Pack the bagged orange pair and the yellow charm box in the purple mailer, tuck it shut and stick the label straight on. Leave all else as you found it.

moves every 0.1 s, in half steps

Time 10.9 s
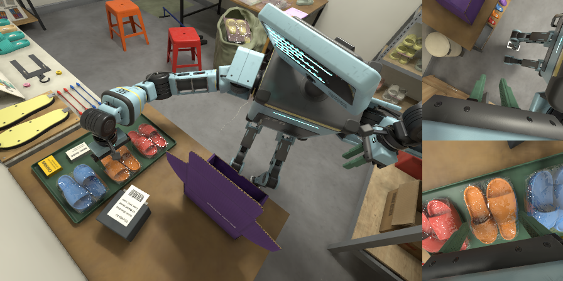C554 R430671343500600500435500424107e462634411 L624622327484598506535500594030e705590304

R500504500500500500494
hold
hold
hold
R500462500
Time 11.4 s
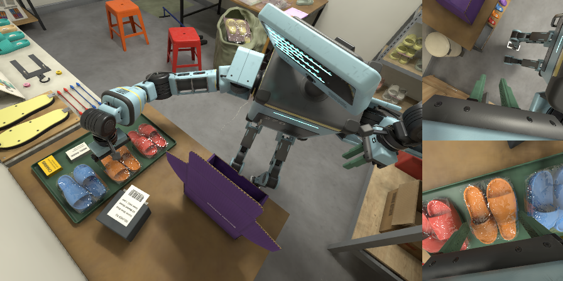C554 R430671343500600500435500424106e462634411 L624622327484598506535500594030e705590304

R503424499
R513408506e494466494
R529420514e494462513
R551438527e493456541
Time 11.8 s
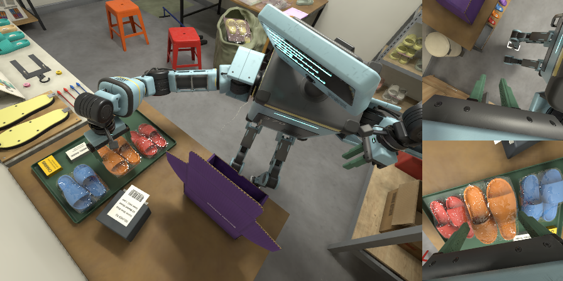C554 R433655344499600500436499424106e461628411 L624622327484598506535500594030e705591304

R577458539499500497500
R594468549
R602472552
R605474547
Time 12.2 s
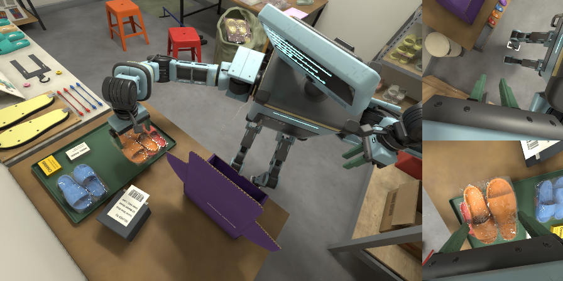C554 R452647354499600500436499424106e461622425 L624622327484598506535500594030e705591304

R605478540500500496500
R603480524
R602484507
R600488487e494506456
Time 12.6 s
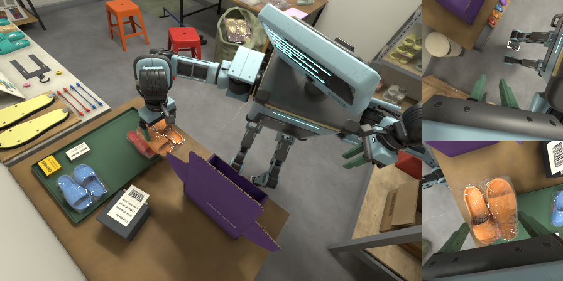C554 R474642360499600500435499424106e462620429 L624622327484598506535500594030e705591304

R599490470e492508434
R597494450e493504413
R597498436e499494396
R595500427e506480393
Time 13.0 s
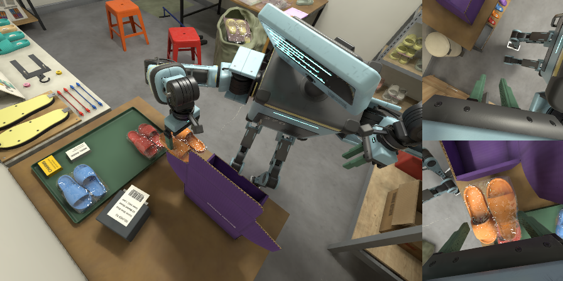C554 R494641350499600500435500424106e461620411 L624622327484598506535500594030e705590304

R594500425499498497500e515468394
R593498423e522450401
R591498422e529440405
R591500422e538456401
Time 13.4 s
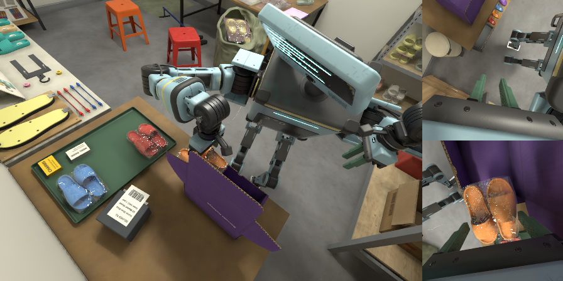C554 R514641334500600501436500423106e465610389 L624622327484598506535500594030e705590304

R591500422e547476395
R593500423e559482398
R587500429
R555500454
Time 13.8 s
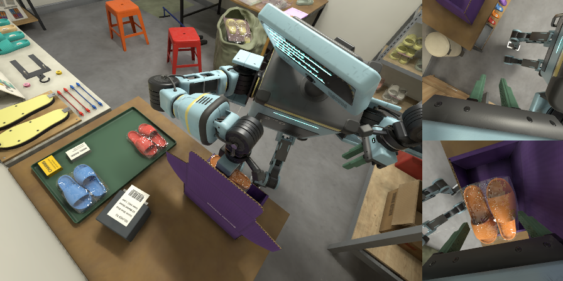C554 R534641318500600501436501423106e477605367 L624622327484598506535500594030e705590304

hold
R499500497498500499500
hold
R499506497
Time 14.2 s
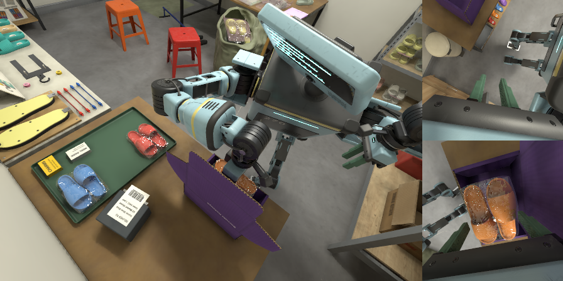C554 R536641316500600500436500423106e479605365 L624622327484598506535500594030e705590304

R493540489
R487576480
R488590485
R494586494e492540505
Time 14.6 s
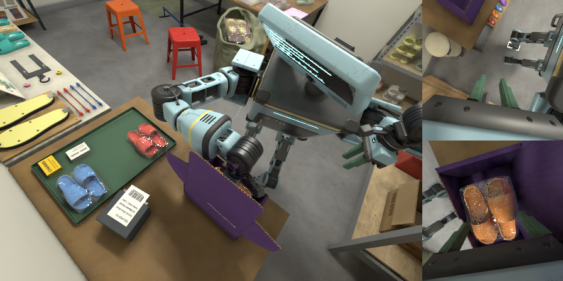C554 R534654313501600500436501423106e478613365 L624622327484598506535500594030e705591304

R498578499499500502500e495532504
R500570500e499530502
R502552501
R499536502
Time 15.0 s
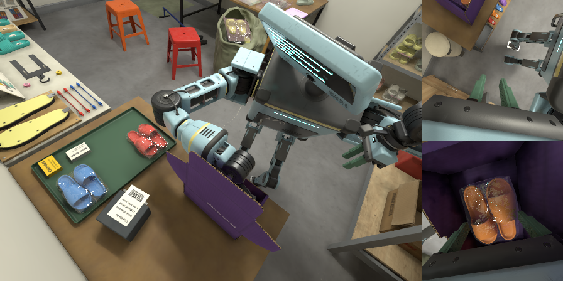C554 R534669313500600500436500423106e477619365 L624622327484598506535500594030e705590304

R500516500
R500506500500500500510
hold
hold
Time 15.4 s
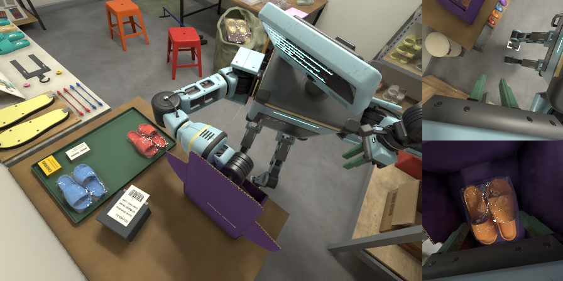C554 R534671313500600500436500423110e477621366 L624622327484598506535500594030e705590304

hold
R503458502
R506418509500500500495
R506408520498496496500
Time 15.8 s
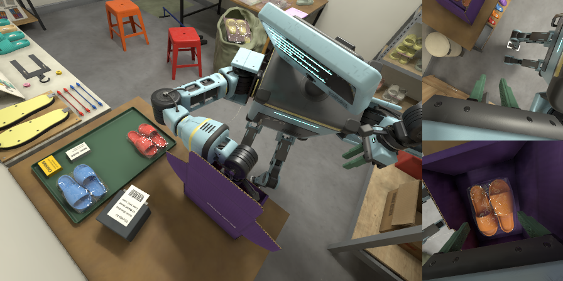C554 R535660314500600500436500423105e477617365 L624622327484598506535500594030e705590304

R503422537495490492484e483462527
R496440559494480487500
R491454579490472482483
R490462588489468479500
